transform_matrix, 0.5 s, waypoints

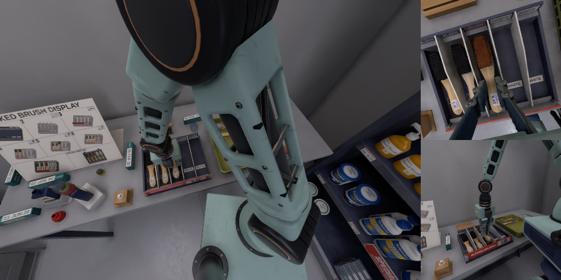R 240 333 68, 14 5 -99, 37 -93 0, 21. Base. Camera -12 143 695, 53 6 -85, 11 -99 0
matrix: 0.917 0.371 0.144 0.240 0.367 -0.929 0.054 0.333 0.154 0.004 -0.988 0.068; gripper: 0.021
base: 0.000 0.000 0.000

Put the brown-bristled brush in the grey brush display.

matrix: 0.918 0.370 0.143 0.240 0.367 -0.929 0.053 0.334 0.153 0.004 -0.988 0.065; gripper: 0.036
